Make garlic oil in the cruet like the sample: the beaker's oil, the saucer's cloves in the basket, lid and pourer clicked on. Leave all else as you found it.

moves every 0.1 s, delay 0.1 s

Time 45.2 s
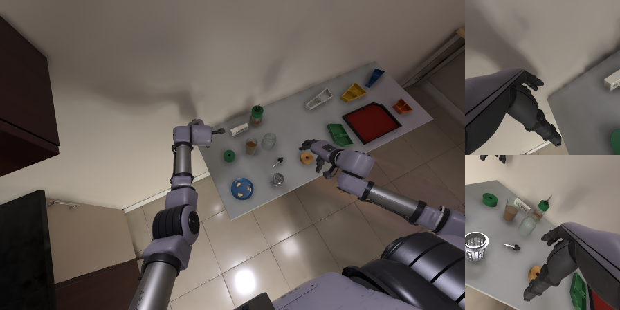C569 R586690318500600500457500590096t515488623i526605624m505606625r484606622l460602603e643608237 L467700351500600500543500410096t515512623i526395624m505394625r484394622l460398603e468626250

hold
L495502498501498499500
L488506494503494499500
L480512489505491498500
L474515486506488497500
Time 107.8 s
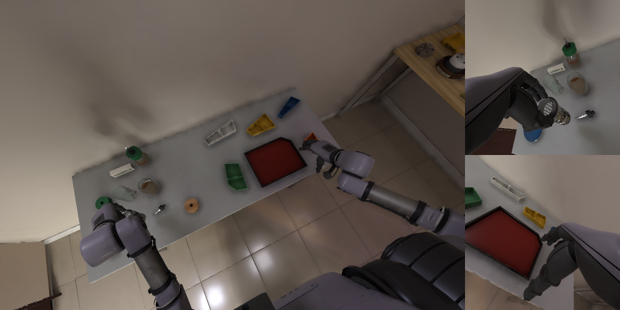C569 R580689320500600500456500590096t515488623i526605624m505606625r484606622l460602603e638608240 L403670262502600499576498435036t514482624i522433626m505430626r488458556l472461551e466655189

L495482551500517500500
L495487550501518500500
L496495546501518501500
L498502540501516501500
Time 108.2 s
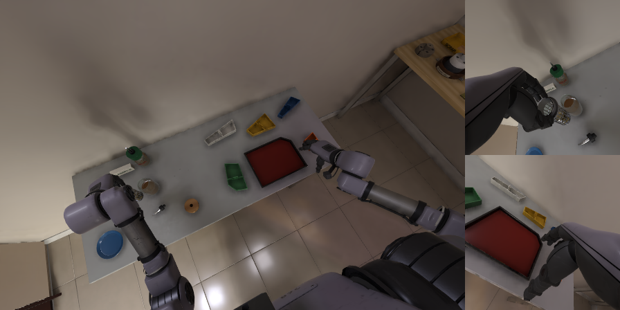C569 R583687317500600500458500591096t515488623i526605624m505606625r484606622l460602603e639605236 L403662284501600499554499416036t514482624i522433626m505430626r488458556l472461551e458649206

L499508529502512501500
L499511518501509501500
L499507507t503484498r500499500l500499500
L500502502501501500500
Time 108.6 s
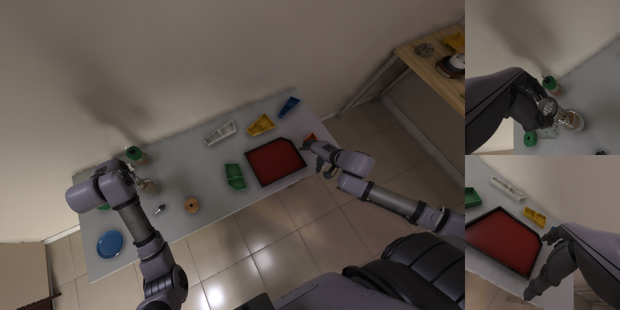C569 R580689320500600500456500590096t515488623i526605624m505606625r484606622l460602603e638608240 L400668293500600500544500410036t515482624i522433626m505430626r488458556l472460551e455650212

hold
hold
L500507500
L501513500501500500500
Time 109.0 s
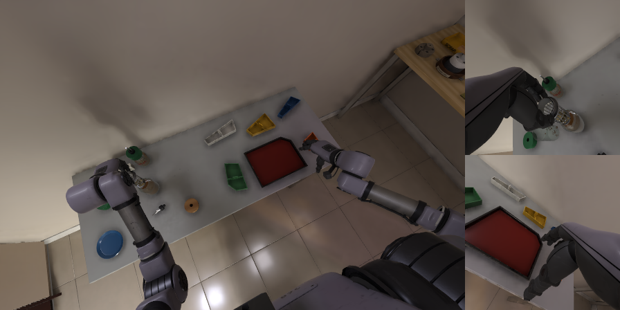C569 R580689320500600500456500590096t515488623i526605624m505606625r484606622l460602603e638608240 L400669293500600500544501410036t516482625i522433626m505430625r488457556l472460551e455651211

L501516500
L500513500
L500507500t500484497i499508498m500509497
L500502500
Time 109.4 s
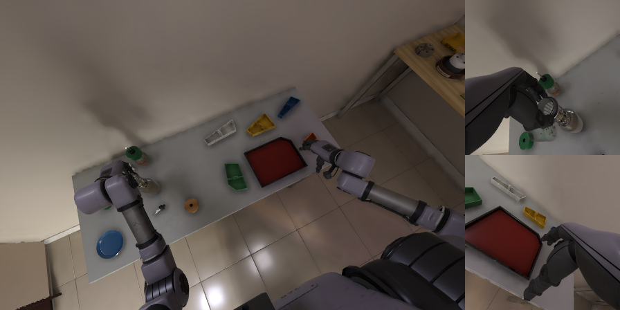C569 R580689320500600500456500590096t515488623i526605624m505606625r484606622l460602603e638608240 L400674293500600501544501410036t516482625i522433626m505430625r488457556l472460551e456651209

hold
hold
L500508500
L500517500
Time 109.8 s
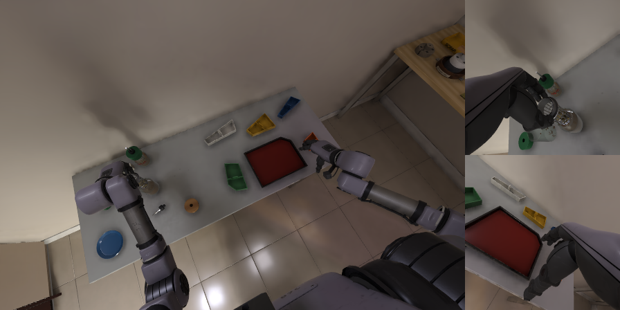C569 R580689320500600500456500590096t515488623i526605624m505606625r484606622l460602603e638608240 L400676293500600501544501410036t514482625i522433626m505430626r488457556l472460551e456651208

L500522500
L500524500
L500526500
L500525500
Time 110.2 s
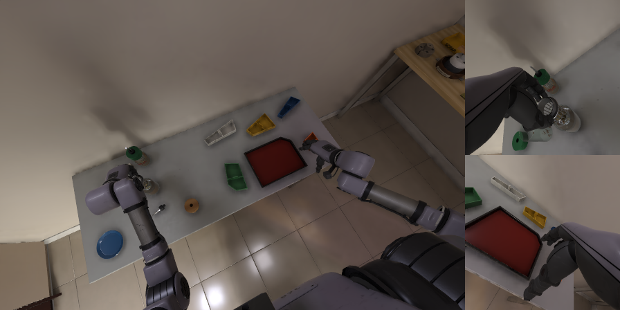C569 R580689320500600500456500590096t515488623i526605624m505606625r484606622l460602603e638608240 L400686293500600501544501410036t514482625i522433626m505430626r488457556l472460551e456652206

L500522500
L500517500
L500514500
L500511500
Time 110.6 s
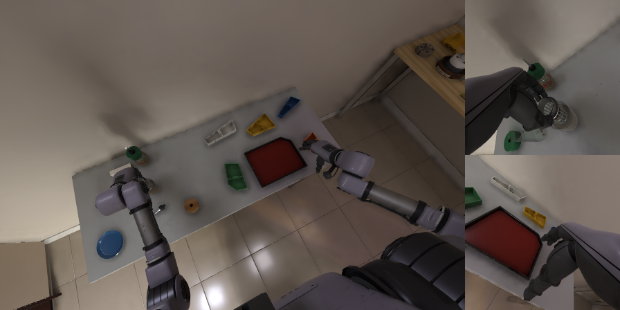C569 R580689320500600500456500590096t515488623i526605624m505606625r484606622l460602603e638608240 L400694293500600501544501410036t514482625i522433626m505430626r488457556l472460551e457652205

L500506500t503484497m500510496
hold
hold
hold
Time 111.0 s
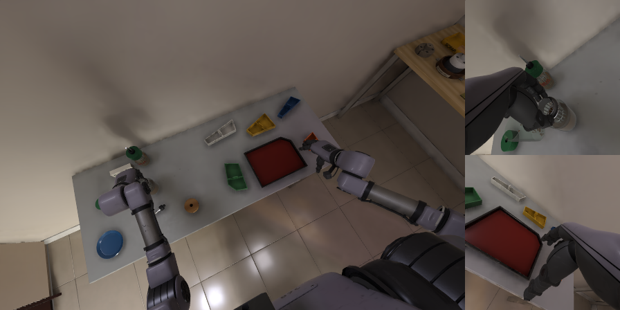C569 R580689320500600500456500590096t515488623i526605624m505606625r484606622l460602603e638608240 L400696293500600501544501410036t516482625i522433626m505430625r488457556l472460551e457652204

hold
L500500500t500492499i500504499m500505498
Lt499500500i500501500m500500501
Lt500501500i500499500m500499500
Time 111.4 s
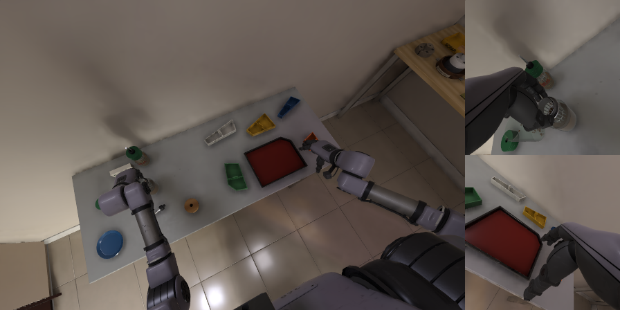C569 R580689320500600500456500590096t515488623i526605624m505606625r484606622l460602603e638608240 L400696293500600501544501410037t515483625i522432626m505430626r488457556l472460551e457652204

Li500499500
Lt501501500i500499500m500498500
Li500499500m500498500
Lt500505500i501495500m500494500
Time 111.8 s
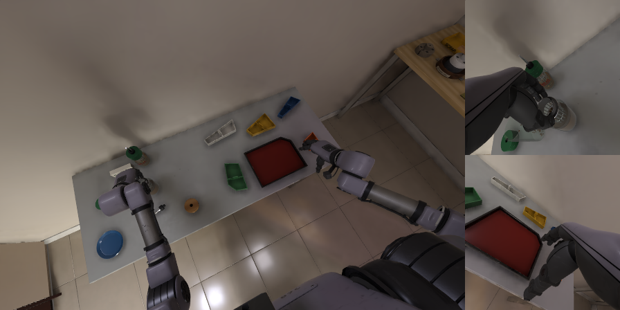C569 R580689320500600500456500590096t515488623i526605624m505606625r484606622l460602603e638608240 L400696293500600501544501410040t516484625i522431626m505428626r488457556l472460551e457652204

Li501491500m500494500r500502505l500501504
Lt499503500r500501505l501502505
Lt500499500r500501505l501502506
L500498500t500499500i500498500m500498500r500501505l500501504
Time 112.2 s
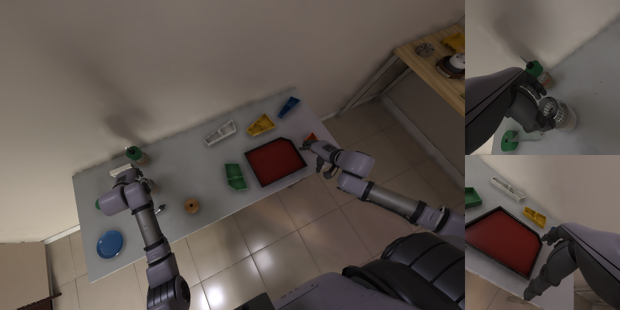C569 R580689320500600500456500590096t515488623i526605624m505606625r484606622l460602603e638608240 L400696293500600501544501410051t515488625i523422626m505423626r488458560l473462556e457652204

L500496500t500503500i500495500m500495500r500501505l500501503
L500491500t500507500i501492500m500491500r500501504
L500485500t500510500i501490500m500489500
L497481500t500511500i501489500m500489500r500501501l500500501
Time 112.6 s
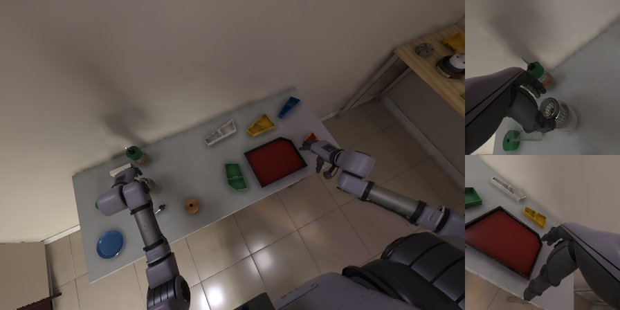C569 R580689320500600500456500590096t515488623i526605624m505606625r484606622l460602603e638608240 L400692293500600501544501410064t515493625i524414626m505414626r489460565l473463559e457652205

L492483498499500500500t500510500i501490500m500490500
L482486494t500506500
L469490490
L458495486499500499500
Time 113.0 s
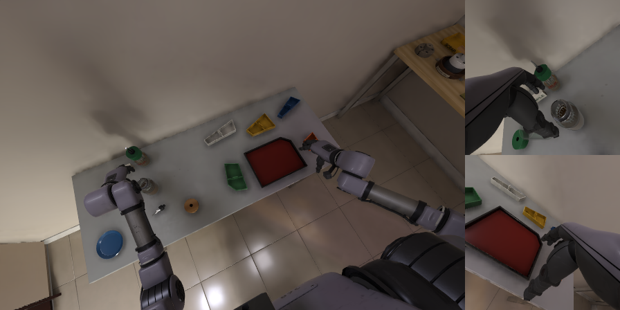C569 R580689320500600500456500590096t515488623i526605624m505606625r484606622l460602603e638608240 L393686290500600501544501410083t515502625i525405626m505405626r489460566l473463560e449652203

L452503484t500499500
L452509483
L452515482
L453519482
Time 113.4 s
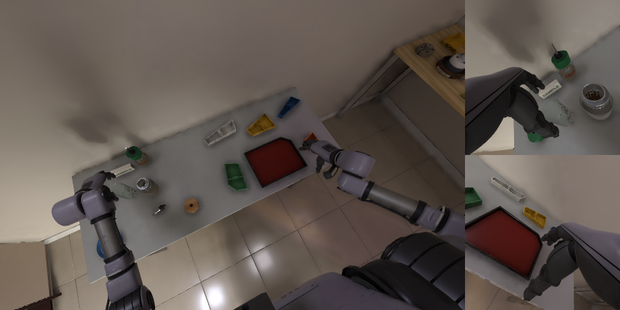C569 R580689320500600500456500590096t515488623i526605624m505606625r484606622l460602603e638607240 L373689283501600499544499410082t515501625i525405626m505404626r489460566l473463560e431648197

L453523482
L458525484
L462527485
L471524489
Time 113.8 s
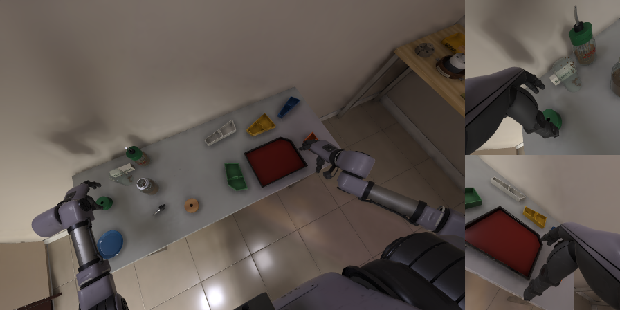C569 R580689320500600500456500590096t515488623i526605624m505606625r484606622l460602603e638608240 L354700276501600500544499410082t515501625i525405626m505404626r489460566l473463560e419643195

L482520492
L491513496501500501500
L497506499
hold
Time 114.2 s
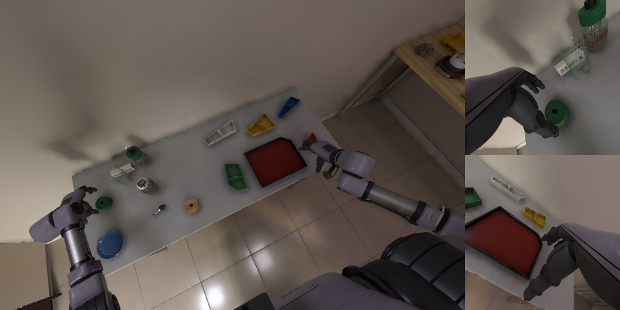C569 R580689320500600500456500590096t515488623i526605624m505606625r484606622l460602603e638608240 L349706273500600500544500410082t515501625i525405626m505404626r489460566l473463560e417641197

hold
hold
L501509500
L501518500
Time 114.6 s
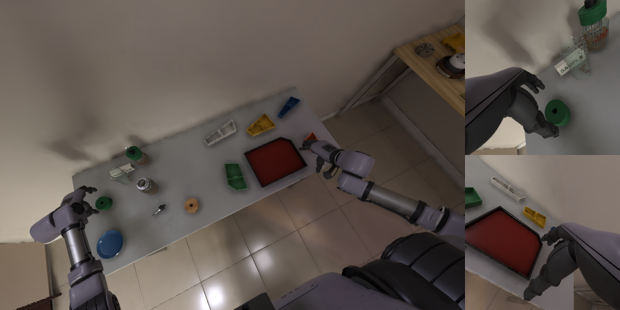C569 R580689320500600500456500590096t515488623i526605624m505606625r484606622l460602603e638608240 L349707273500600500544500410082t515501625i525405626m505404626r489460566l473463560e417641198

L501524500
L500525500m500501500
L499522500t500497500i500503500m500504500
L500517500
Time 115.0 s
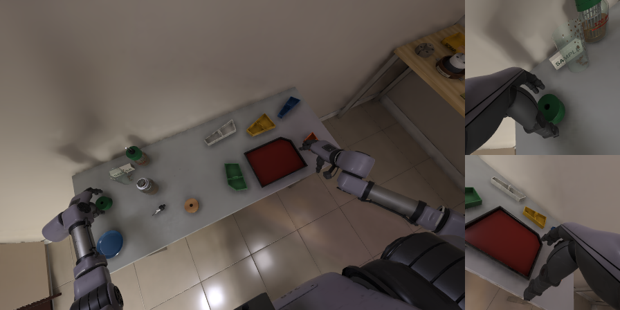C569 R580689320500600500456500590096t515488623i526605624m505606625r484606622l460602603e638608240 L349717273500600500544500410081t515501625i525405626m505405626r489460566l473463560e417640203

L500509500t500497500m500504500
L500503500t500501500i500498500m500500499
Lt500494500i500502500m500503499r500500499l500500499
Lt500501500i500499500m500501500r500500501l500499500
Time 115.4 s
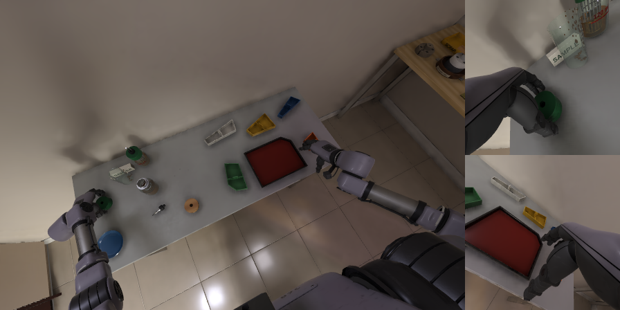C569 R580689320500600500456500590096t515488623i526605624m505606625r484606622l460602603e638608240 L349719273500600501544500410076t515498625i525406626m505409625r489460566l473463559e417640205

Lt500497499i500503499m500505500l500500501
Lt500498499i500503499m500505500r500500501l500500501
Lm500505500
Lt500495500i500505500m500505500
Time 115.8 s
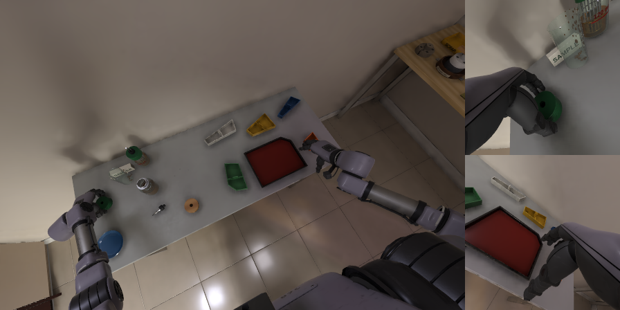C569 R580689320500600500456500590096t515488623i526605624m505606625r484606622l460602603e638608240 L349719274500600501544500410067t516494624i524410625m505414625r489460566l473462560e417640205

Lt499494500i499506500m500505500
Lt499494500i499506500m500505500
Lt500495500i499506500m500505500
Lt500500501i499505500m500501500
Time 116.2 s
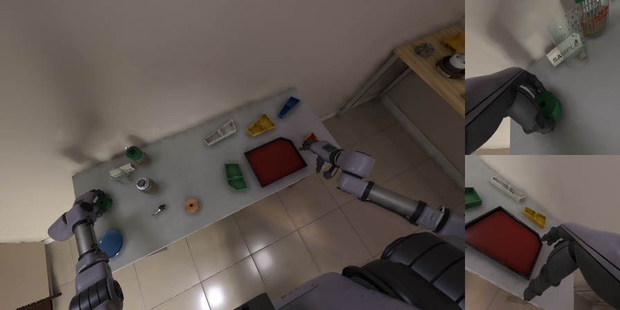C569 R580689320500600500456500590096t515488623i526605624m505606625r484606622l460602603e638608240 L349719273500600500544500410057t515490624i524417625m505419625r489460566l473462560e417640205

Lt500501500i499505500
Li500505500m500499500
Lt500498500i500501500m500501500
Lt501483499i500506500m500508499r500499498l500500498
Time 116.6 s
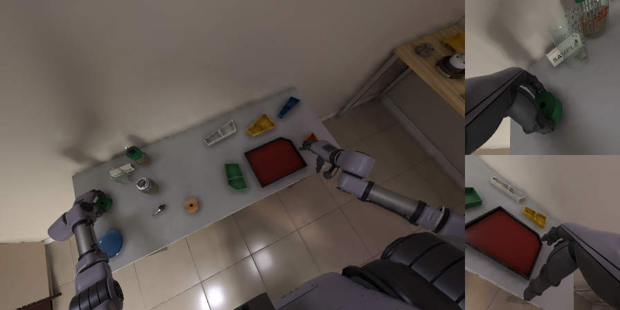C569 R580689320500600500456500590096t515488623i526605624m505606625r484606622l460602603e638608240 L349719273500600500544500410057t515491624i523421625m505419625r489460566l473462560e417640205

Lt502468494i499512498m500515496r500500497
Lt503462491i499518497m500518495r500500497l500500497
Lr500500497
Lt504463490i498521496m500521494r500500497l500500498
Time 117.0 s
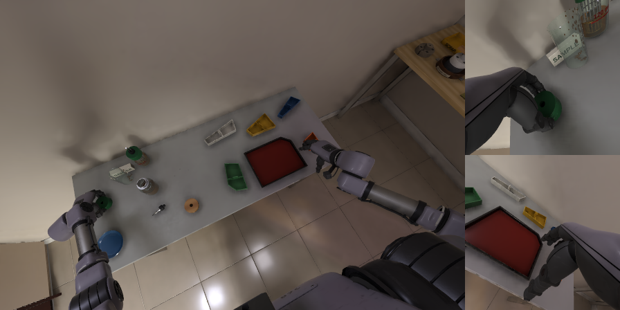C569 R580689320500600500456500590096t515488623i526605624m505606625r484606622l460602603e638608240 L349719273500600500544500410051t514487624i523421625m505420625r489460563l473462557e417640205

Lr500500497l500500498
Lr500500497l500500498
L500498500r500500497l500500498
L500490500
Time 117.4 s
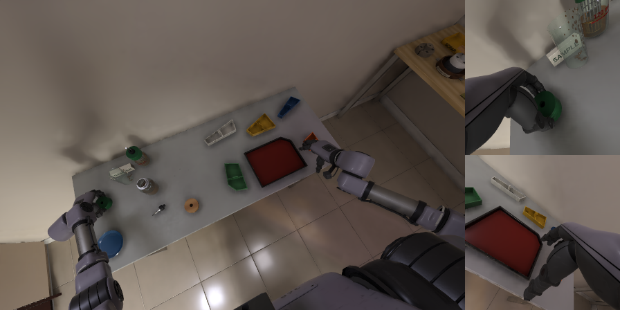C569 R580689320500600500456500590096t515488623i526605624m505606625r484606622l460602603e638608240 L349719274500600501544500410051t514487624i523421625m505421625r489460559l473462555e417640205

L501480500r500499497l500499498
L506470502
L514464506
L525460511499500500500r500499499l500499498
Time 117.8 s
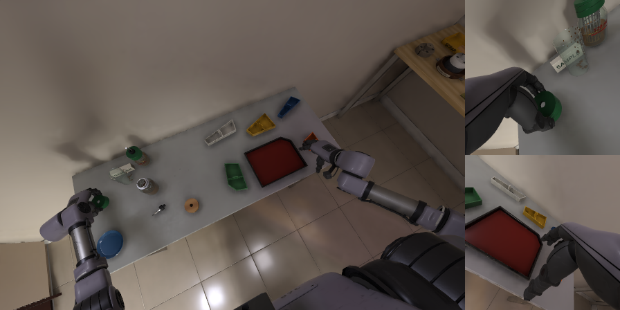C569 R580689320500600500456500590096t515488623i526605624m505606625r484606622l460602603e638608240 L352707275500600500544500410051t514487624i523421625m505421625r488459557l473461553e419643198

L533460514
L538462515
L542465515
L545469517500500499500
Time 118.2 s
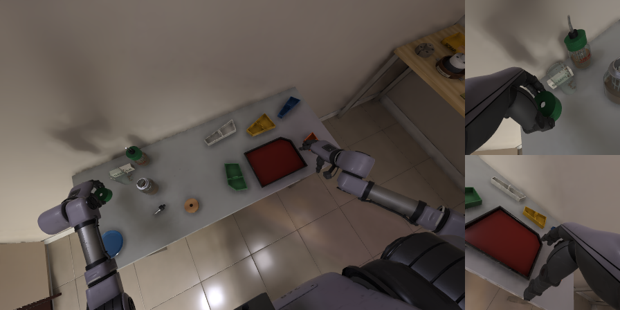C569 R580689320500600500456500590096t515488623i526605624m505606625r484606622l460602603e638608240 L367691281499600500544500410051t514487624i523421625m505421625r488458556l472461551e427647195

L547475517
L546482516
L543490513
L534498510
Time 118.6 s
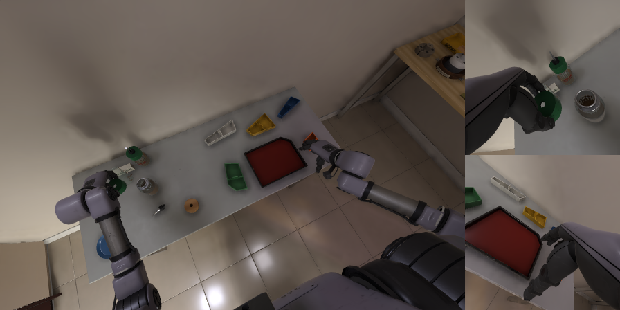C569 R580689320500600500456500590096t515488623i526605624m505606625r484606622l460602603e638608240 L386683287500600500544500410051t514487624i523421625m505421625r488458556l472461551e442651201

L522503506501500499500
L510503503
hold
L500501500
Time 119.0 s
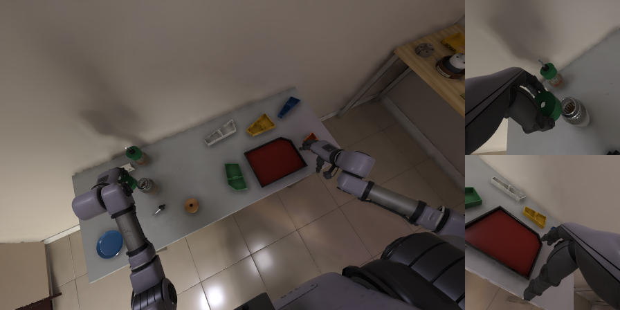C569 R580689320500600500456500590096t515488623i526605624m505606625r484606622l460602603e638608240 L393684289500600501545500410051t514487624i523421625m505421625r488458556l472461551e448652203

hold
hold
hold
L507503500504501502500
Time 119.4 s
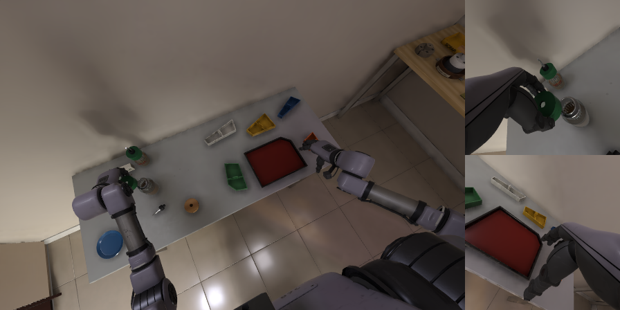C569 R580689320500600500456500590096t515488623i526605624m505606625r484606622l460602603e638608240 L393684289501600501545500410051t514487624i523421625m505421625r488458556l472461551e448652202

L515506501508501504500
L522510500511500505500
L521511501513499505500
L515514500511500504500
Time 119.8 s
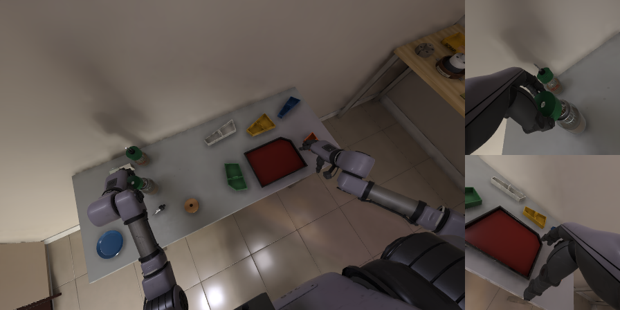C569 R580689320500600500456500590096t515488623i526605624m505606625r484606622l460602603e638608240 L400687290494599515544517412051t514487624i523421625m505421625r488458556l472461551e459654196

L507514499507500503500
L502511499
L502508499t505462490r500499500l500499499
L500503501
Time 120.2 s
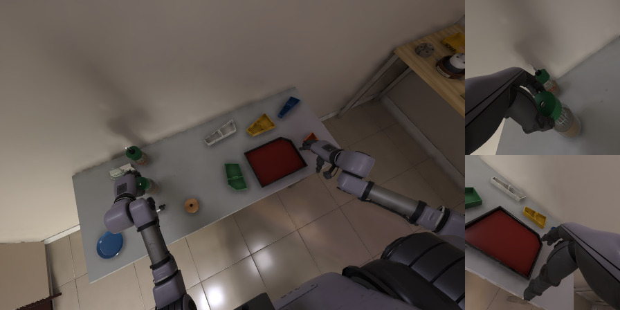C569 R580689320500600500456500590096t515488623i526605624m505606625r484606622l460602603e638608240 L402692290491597521543523413051t514487624i523421625m505421625r488458556l472460551e463655193

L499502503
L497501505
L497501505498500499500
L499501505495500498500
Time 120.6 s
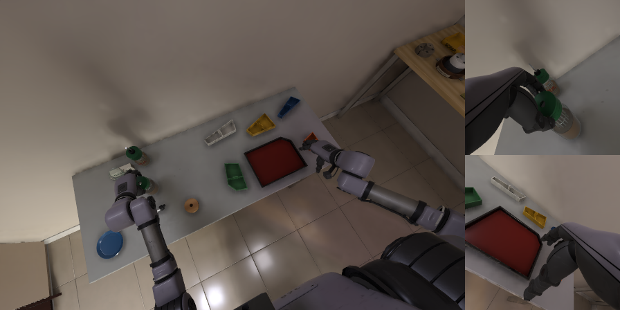C569 R580689320500600500456500590096t515488623i526605624m505606625r484606622l460602603e638608240 L401693291492598520543522412051t515487624i523421625m505421625r488457556l472460550e461654195

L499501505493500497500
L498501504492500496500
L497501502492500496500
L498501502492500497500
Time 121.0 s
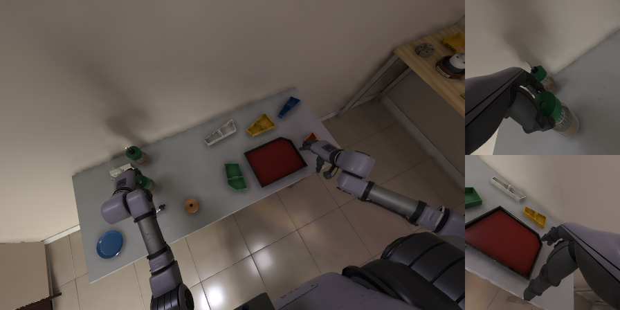C569 R580689320500600500456500590096t515488623i526605624m505606625r484606622l460602603e638608240 L400693292497600509544510411051t515487624i523421625m505421625r488457556l472460550e458653200

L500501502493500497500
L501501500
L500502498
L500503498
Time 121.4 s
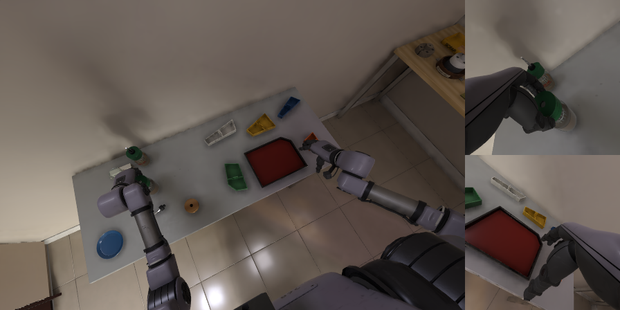C569 R583687317500600500458500591096t515488623i526605624m505606625r484606622l460602603e639605236 L403692293500600503543503410051t515487624i523421625m505421625r488457556l472460550e458650203

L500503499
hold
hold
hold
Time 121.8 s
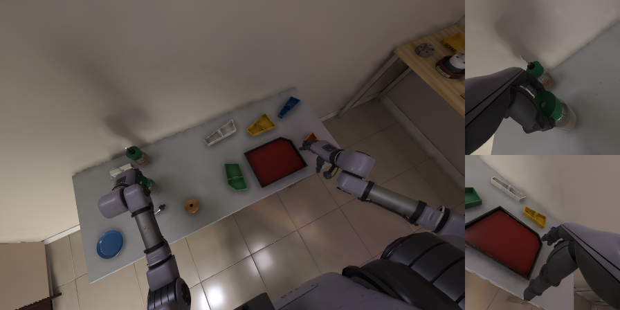C569 R580689320500600500456500590096t515488623i526605624m505606625r484606622l460602603e638608240 L401695292500600503544503410051t515487624i523421625m505421625r488457556l472460550e457653203

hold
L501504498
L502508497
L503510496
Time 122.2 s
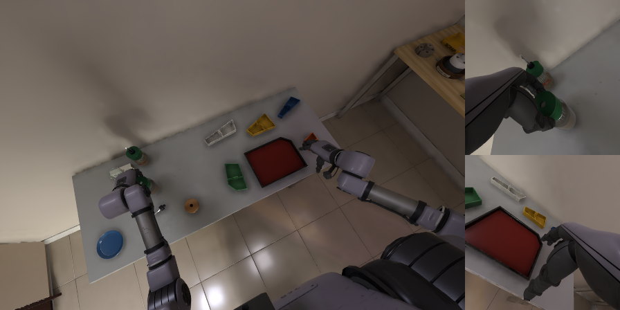C569 R583687317500600500458500591096t515488623i526605624m505606625r484606622l460602603e639605236 L403693292499600504543504410051t515487624i523421625m505421625r488457556l472460550e458651202

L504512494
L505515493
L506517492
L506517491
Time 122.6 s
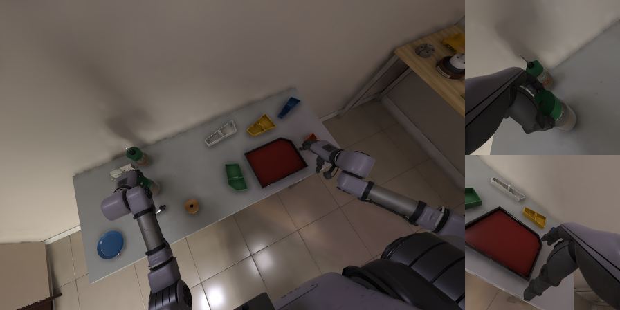C569 R583687317500600500458500591096t515488623i526605624m505606625r484606622l460602603e639605236 L403694292499600505543505410051t515486624i523420625m505420625r488457556l472460550e459651201

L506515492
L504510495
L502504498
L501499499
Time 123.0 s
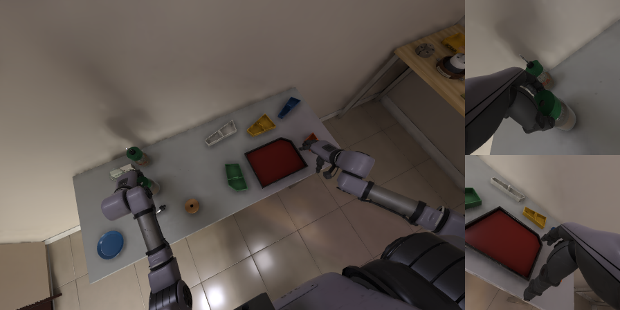C569 R583687317500600500458500591096t515488623i526605624m505606625r484606622l460602603e639605236 L403694292499600504543504410051t515486624i523420625m505420625r488457556l472460550e458651201

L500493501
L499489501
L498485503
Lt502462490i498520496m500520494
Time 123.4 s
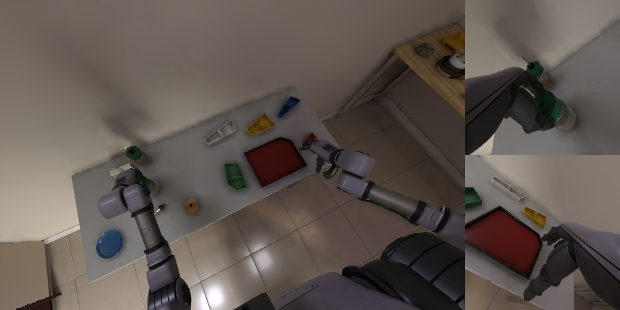C569 R580689320500600500456500590096t515488623i526605624m505606625r484606622l460602603e638607240 L401693292500600503544503410051t516487624i523421625m505421625r488457556l472460550e457653203

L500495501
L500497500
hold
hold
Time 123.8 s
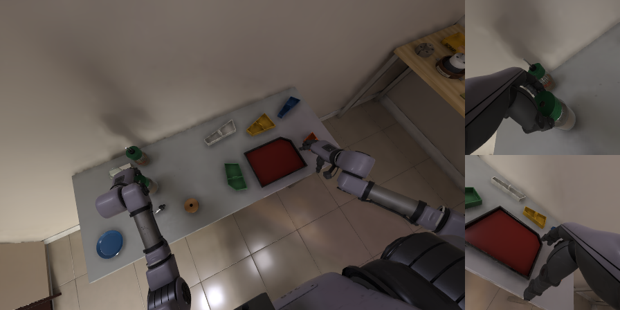C569 R580689320500600500456500590096t515488623i526605624m505606625r484606622l460602603e638607240 L401692292500600503544503410051t514487624i523421625m505421625r488457556l472460550e457653203

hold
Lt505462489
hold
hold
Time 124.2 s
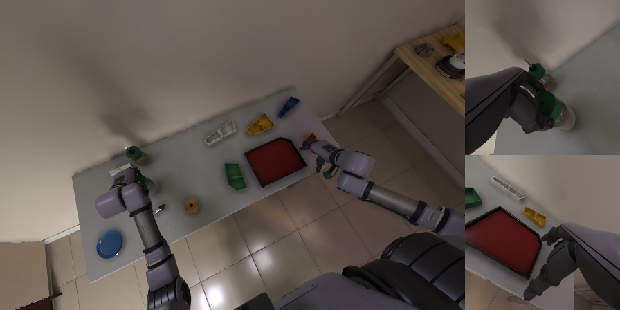C569 R580689320500600500456500590096t515488623i526605624m505606625r484606622l460602603e638607240 L401692292500600503544503410051t514487624i523421625m505421625r488457556l472460550e457653203

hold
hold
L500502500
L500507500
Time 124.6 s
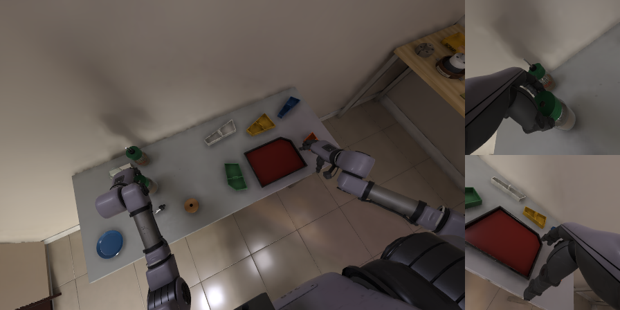C569 R580689320500600500456500590096t515488623i526605624m505606625r484606622l460602603e638608240 L401692292500600503544503410051t514487624i523421625m505421625r488457556l472460550e457653203

L500508500
L499508500t504471494i499515498m500515496
L499505501t501490499i500505499m500505499
Lt499500500i500499500m500499500
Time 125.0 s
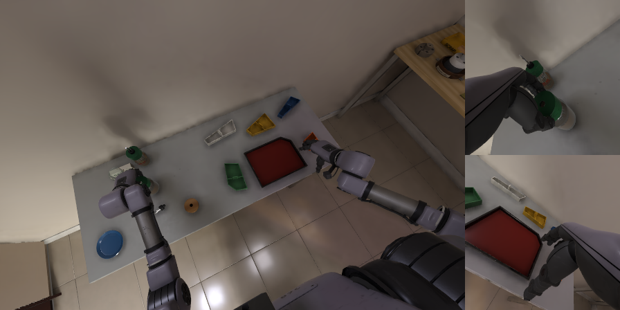C569 R580689320500600500456500590096t515488623i526605624m505606625r484606622l460602603e638608240 L401696292500600503544503410052t515487624i523421625m505420625r488457556l472460550e457653203

Lt499500500
Lt499500500i500499500m500499500
Lt500500499i500499500m500499500
Lt500502500i500497500m500497500
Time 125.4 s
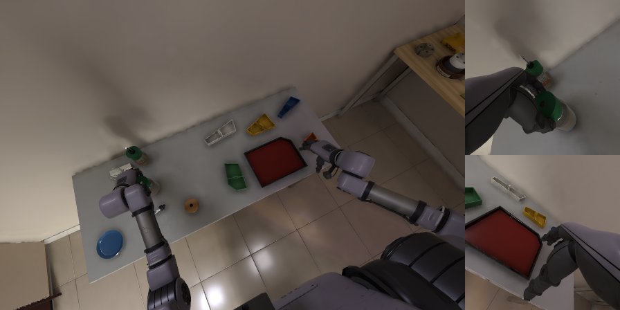C569 R580689320500600500456500590096t515488623i526605624m505606625r484606622l460602603e638608240 L401696292500600503544503410056t515490624i524419625m505418625r488457556l472460550e457653203

Lt500506500i501494500m500493500r500501503l500501503
Lt500509500i501491500m500491500r500502506l501502505
Lt501506500r500503507l501503506
Lt501502500i500497500m500497500r500502506l500502505
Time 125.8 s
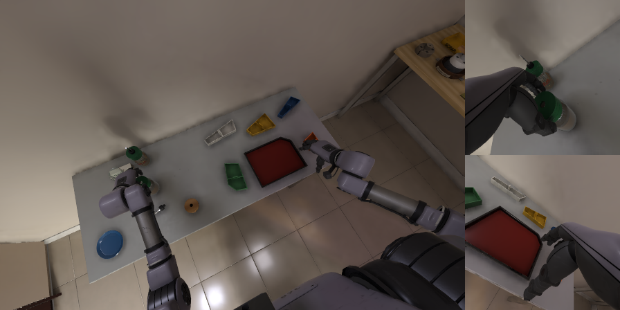C569 R580689320500600500456500590096t515488623i526605624m505606625r484606622l460602603e638608240 L401696292500600503544503410072t515497624i524410625m505410625r489459561l473462555e457653203

Lt500499500m500501500r500501504l500500504
L500499499t500501500i500499500m500499500r500500503l500500503
L500490499t500505500i500495500m500495500
L499481500t500501500i500499500m500499500
